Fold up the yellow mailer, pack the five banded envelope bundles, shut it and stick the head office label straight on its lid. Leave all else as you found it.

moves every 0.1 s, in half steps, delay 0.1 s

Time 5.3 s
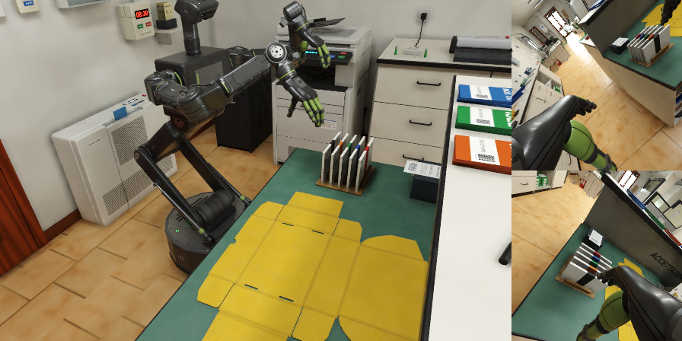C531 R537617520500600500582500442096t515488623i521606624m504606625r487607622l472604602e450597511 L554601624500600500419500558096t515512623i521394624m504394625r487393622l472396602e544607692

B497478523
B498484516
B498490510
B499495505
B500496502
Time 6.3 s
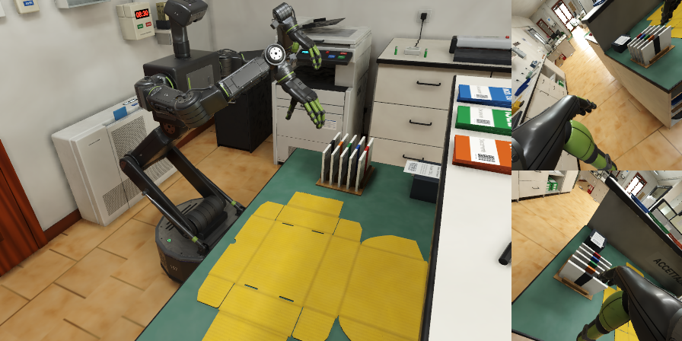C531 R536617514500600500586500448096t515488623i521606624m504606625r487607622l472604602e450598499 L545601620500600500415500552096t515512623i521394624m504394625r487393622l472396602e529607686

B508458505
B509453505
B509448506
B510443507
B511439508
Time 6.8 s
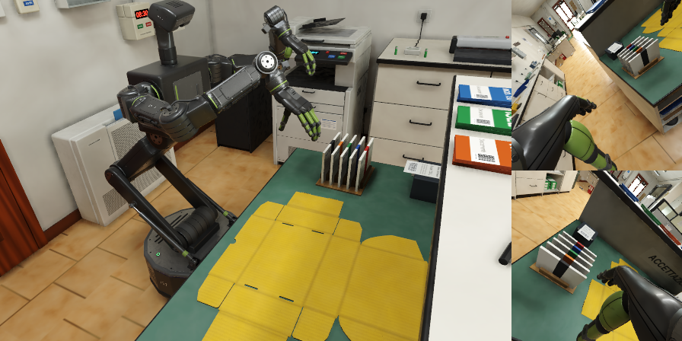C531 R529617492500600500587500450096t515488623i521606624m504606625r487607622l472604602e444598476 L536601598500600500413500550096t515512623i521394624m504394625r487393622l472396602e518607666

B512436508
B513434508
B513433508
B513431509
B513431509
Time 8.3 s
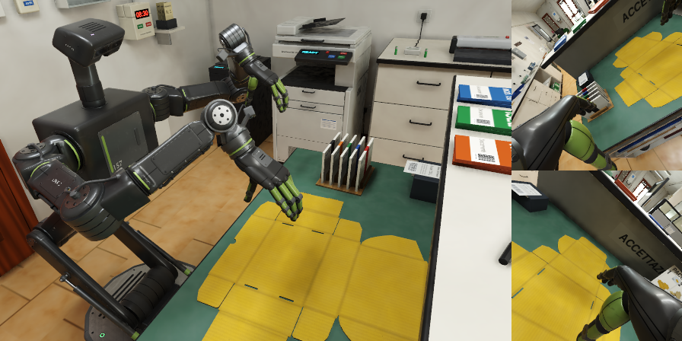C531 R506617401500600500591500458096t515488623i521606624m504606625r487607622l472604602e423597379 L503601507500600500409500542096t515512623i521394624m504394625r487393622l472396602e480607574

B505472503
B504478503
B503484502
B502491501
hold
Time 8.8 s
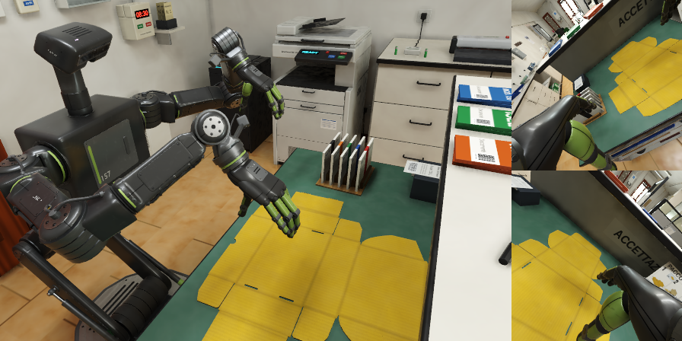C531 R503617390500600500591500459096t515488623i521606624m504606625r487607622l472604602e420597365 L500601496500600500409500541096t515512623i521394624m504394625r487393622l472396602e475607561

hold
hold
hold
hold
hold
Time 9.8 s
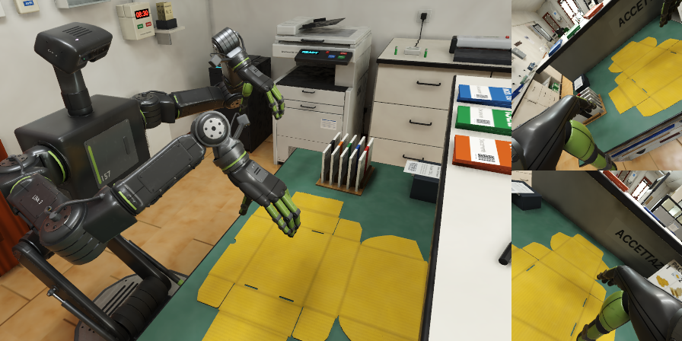C531 R504617393501600507591502458096t515488623i521606624m504606625r487607622l472604602e420599364 L500601497500600500409500541096t515512623i521394624m504394625r487393622l472396602e475607560

R502504532533504494500e494508494
R503502536541506493500e493514491
R503500542549510494500e491512489
R500496548556512496500e485518487
R498486552562512497500e487518487
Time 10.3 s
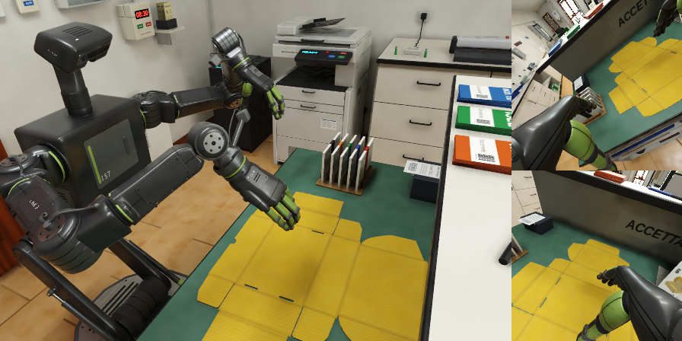C531 R506618405507590543589514456096t515488623i521606624m504606625r487607622l472604602e418601361 L500601496500600500409500541096t515512623i521394624m504394625r487393622l472396602e475607560

R496478552570516499500e481522483
R496464550578520502500e483518485
R495460544586520509500e481524485
R495444536591522513500e479522484
R494436524597524519500e477524484
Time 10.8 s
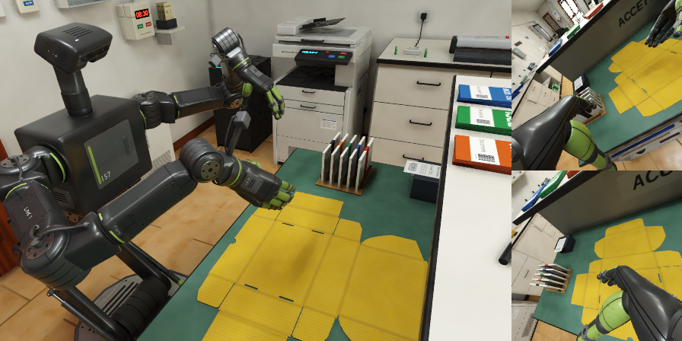C531 R506608420517539590579549464096t515488623i521606624m504606625r487607622l472604602e413606357 L500601497500600500409500541096t515512623i521394624m504394625r487393622l472396602e475607560

R495430512600522524500e479524486
R496426500604522530500e477522486
R499428488606518536500e479522488
R502434478607514542500e483518491
R506444472607512548500e487514493
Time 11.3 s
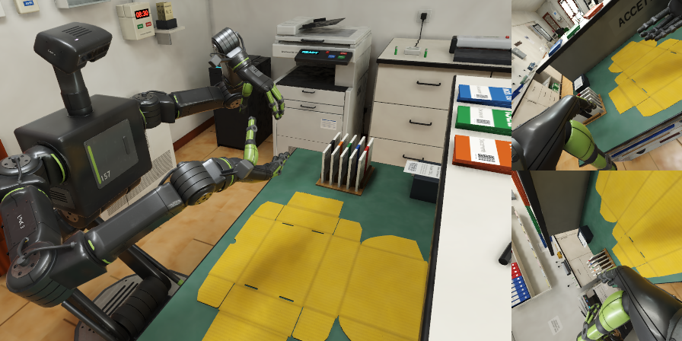C531 R506585421538456581555581518096t515488623i521606624m504606625r487607622l472604602e407612353 L500601496500600500409500541096t515512623i521394624m504394625r487393622l472396602e475607560

R510456473604508552500e490508495
R514468475602504554500e494506498
R520482475602502556500e498506500
R522496478598500558500e504500502
R526506478596502560500
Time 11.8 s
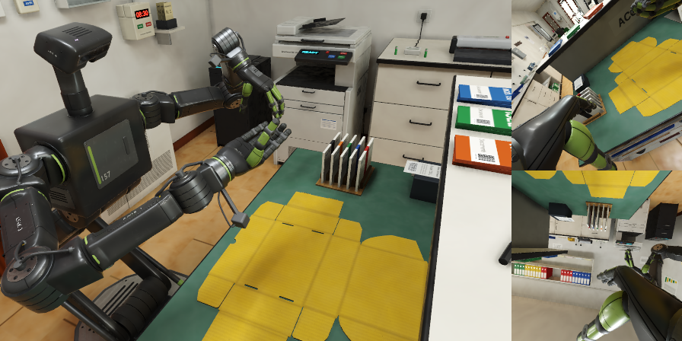C531 R513576411575436517520547586096t515488623i521606624m504606625r487607622l472604602e405614352 L500601496500600500409500541096t515512623i521394624m504394625r487393622l472396602e475607560

R528518476596504562500
R526528470596508562500
R521538463593516563500
R514546455591522563500e502486500
R504550446588528561500e498488498
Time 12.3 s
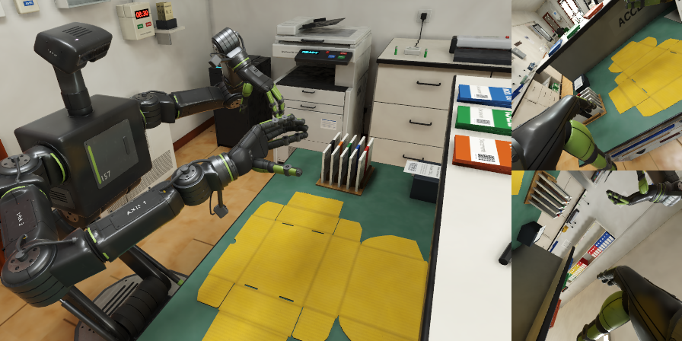C531 R521586401597497474524470593096t515488623i521606624m504606625r487607622l472604602e406610352 L500601496500600500409500541096t515512623i521394624m504394625r487393622l472396602e475607560

R492552443582534558500
R480546442572538554500
R468540443564538549500
R456534444557540546500e489476491
R448524448549540542500e487478489
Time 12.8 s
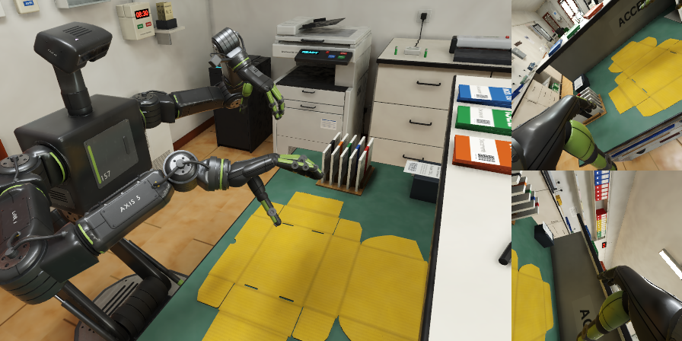C531 R516602385569566469572445542096t515488623i521606624m504606625r487607622l472604602e405607351 L500601496500600500409500541096t515512623i521394624m504394625r487393622l472396602e475607560

R444518450543540537500
R439514453537538535500
R437508459532534533500
R435502463528532530500
R434500469524530528500e490492495
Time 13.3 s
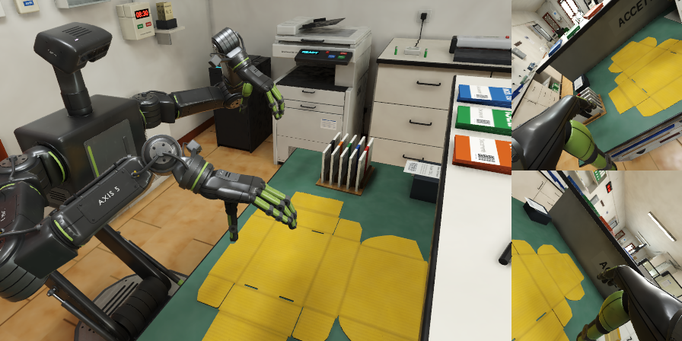C531 R499608373531593481594467494096t515488623i521606624m504606625r487607622l472604602e400602348 L500601496500600500409500541096t515512623i521394624m504394625r487393622l472396602e475607560

R436498475522528528500
R437496479518524525500
R441494481516522521500
R447492486515518519500
R453492488511516517500e498496500
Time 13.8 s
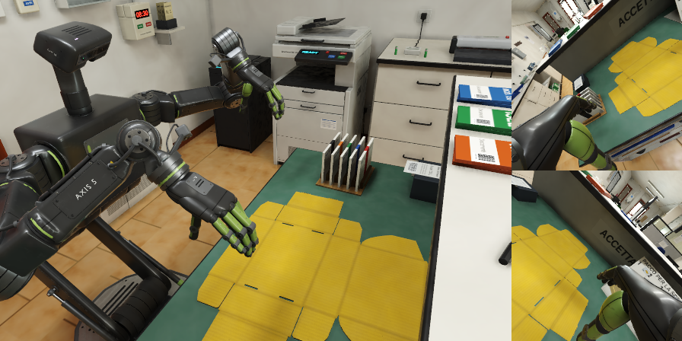C531 R481608367506600495594493467096t515488623i521606624m504606625r487607622l472604602e396599347 L500601496500600500409500541096t515512623i521394624m504394625r487393622l472396602e475607560

R458492493509514515500
R466494495507510513500
R472494496505508510500
R478496496503506508500
R486496497504504504500
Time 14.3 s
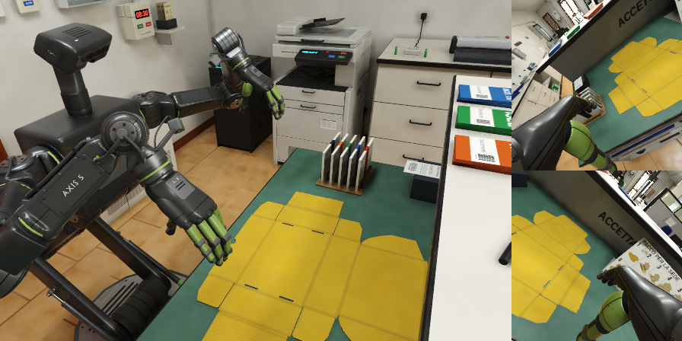C531 R471607365493600503590507457096t515488623i521606624m504606625r487607622l472604602e395598346 L500601496500600500409500541096t515512623i521394624m504394625r487393622l472396602e475607560

R492496499
R496498500
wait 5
R496496502
hold
hold
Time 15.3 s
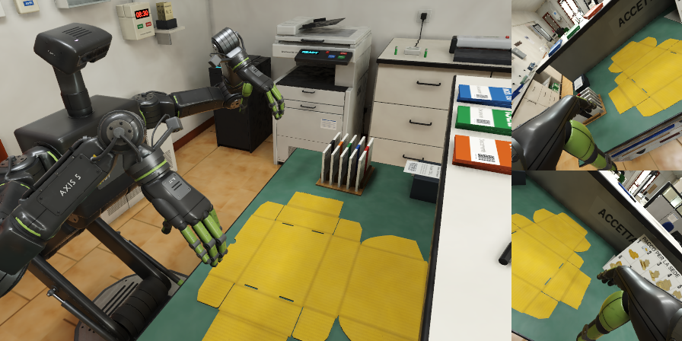C531 R470607365492600504589509456096t515488623i521606624m504606625r487607622l472604602e394598346 L500601496500600500409500541096t515512623i521394624m504394625r487393622l472396602e475607560

hold
Lm500502500
Li498500500m500519499r500511501l500502501
Li496500500m500544485r500542494l502524507
Li495500500m502555462r502564467l506554496
Lm502541456r503551448l507561468
Li498500500m502518469l504538454
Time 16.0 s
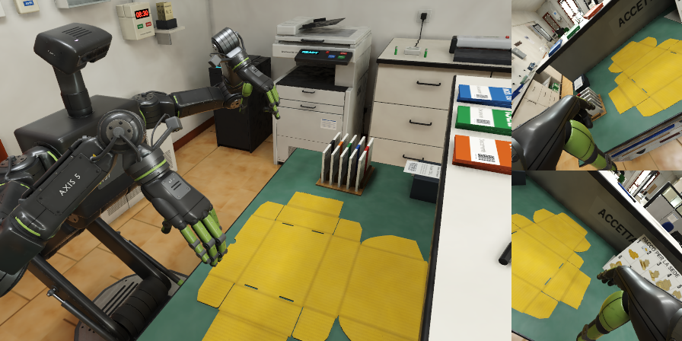C531 R470606365492600504589509456096t515488623i521606624m504606625r487607622l472604602e394597346 L500601496500600500409500541076t515512623i517395624m505447600r488450603l476437606e475607560

Lr501504479l502512463
Lm500501493l500500483
Lr500500495l501500494
Rm500498500
Ri498500500m500481499r500489501l500498501
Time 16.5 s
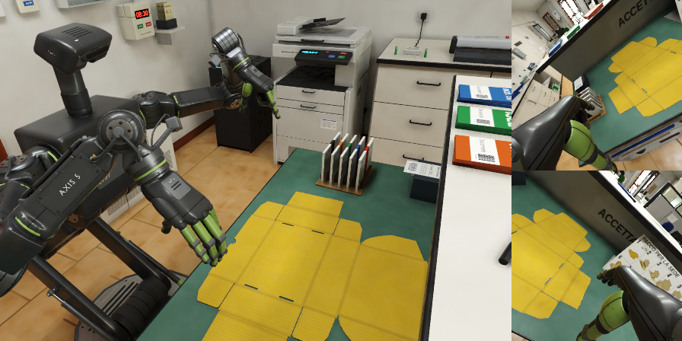C531 R470606365492600504589509456096t515488623i521606624m504606625r487607622l472604602e394597346 L500601496500600500409500541072t515512623i516395624m506456575r490461568l479462560e475607560

Ri496500500m500456485r500458494l502476507
Ri495500500m502445462r502436467l506446496
Rm502458456r503449447l507439468
Ri498500500m502482469r502476456l504462454
Rl502488463
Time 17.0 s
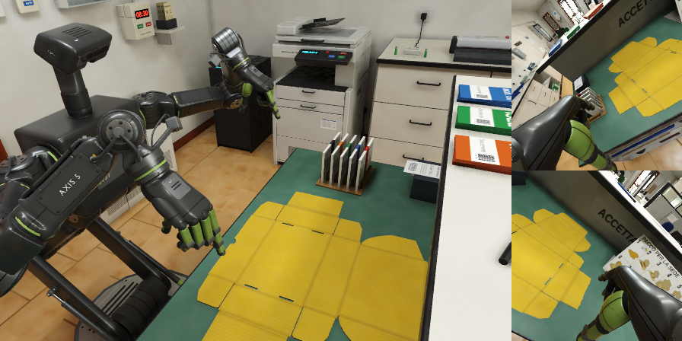C531 R470606365492600504589509456072t515488623i516604624m506545585r490540580l478542587e394597346 L500601496500600500409500541072t515512623i516395624m506456575r490460567l479461559e475607560

Rm500499494l500500484
Rm500500495r500501495l501500494
R498504500r500501496l501500498 L498504500
R498518500e502522500 L498516500e500518502
R498534500e504538500 L498532502e500534502
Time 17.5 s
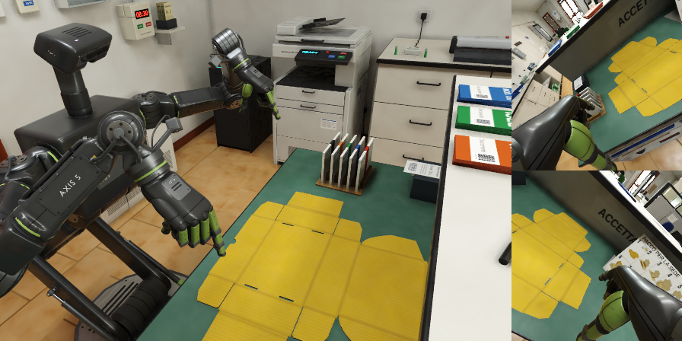C531 R470607365492600504589509456072t515488623i516606624m506544574r490540567l479539560e394598346 L500602496500600500409500541072t515512623i516395624m506456575r490460567l479461559e475607560

R498546500e500544500 L498544502e498542504
R498544500e498542500 L498544500e498544504
R498542502e500544500 L496542500e500544500
R498532502e504538502 L498534500e502540496
R498518500e504526502 L498518500e505528492
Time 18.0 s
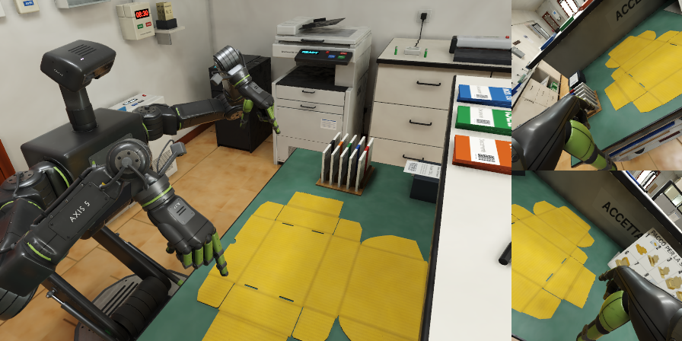C531 R470620365492600504589509456072t515488623i516606624m506544574r490540567l479539560e394609345 L500615496500600500409500541072t515512623i516394624m506456575r490460567l479461559e474618561

L498504500
hold
hold
hold
hold
R504500498t500504501i500497501r500500499l500500499 L507502492t500496501i500503501m500500499r500499499
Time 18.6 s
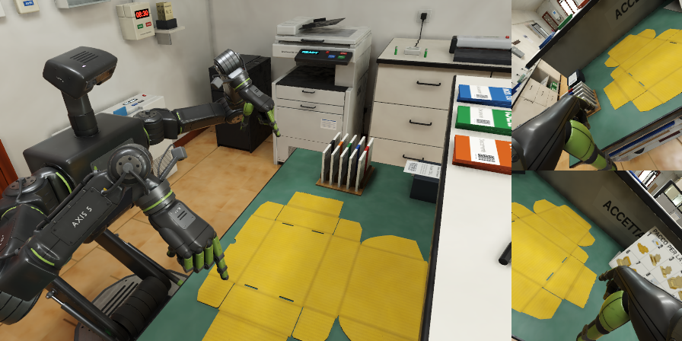C531 R470621365492600504589509456072t515488623i516606624m506544574r490540567l479539560e394613346 L500616496500600500409500541072t515512623i516394624m506456575r490460567l479461559e475622560

R510502497t500509503i500491503m500500498r500500498l500501498 L517504483502500502500t500491503i500509503m500500497r500499498l500499499e504492494
R517504493500500502500t500504501i500496501m501500500r500500499l500501500 L528508474t500494502i500506502m500500499r500500499l500499500e507488488
R523506492500498502500t500513503i500487503m500500497r500500497l500501498 L535508469502500502500t500486503i500514503m500500497r500500497l500499498e509486487
R525506492500498502500t500502501i500498501m500500501r500500501l500500501e508500505 L537510465502500504500t500498500i500502500m500500501r500500501l500500501e510484481
R525504492502500502500t500509502i500491502m500500499r500501499l500500499e519500510 L539510465t500491501i500509501m500500499r500500499l500500499e510484481
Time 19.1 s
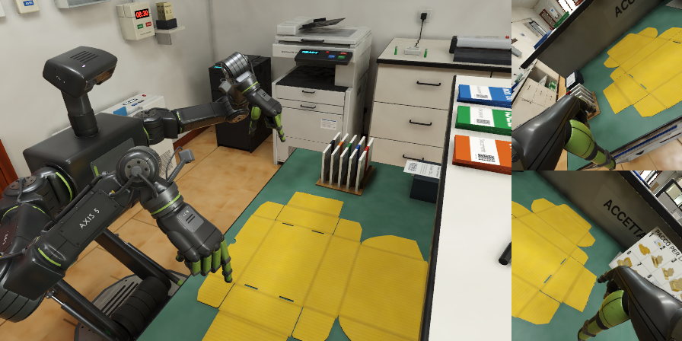C531 R474623364491600504589510456060t515495625i516598626m507544573r490540565l479540559e397613347 L506618491498600501409497541058t515503625i516403627m506456573r490460565l479460559e477620557

R523502492t500497498i500503498m500500502r500500502l500499502 L539510465500500502500t500505499i500495499m500500502r500500502l500501502e510482477
R525504492i500502498 L539510465502500502500t500493501i500508501m500500499r500500499l500500499e510480477
R525508492500498502500i500503498 L537510465502500502500t500503498i500498498m500500502r500500501l500500501
R525506490t499501499i499498499 L539510465502500502500t500502498i500498498
R525504490t500505500 L539510465502500504500t500504498i500496498
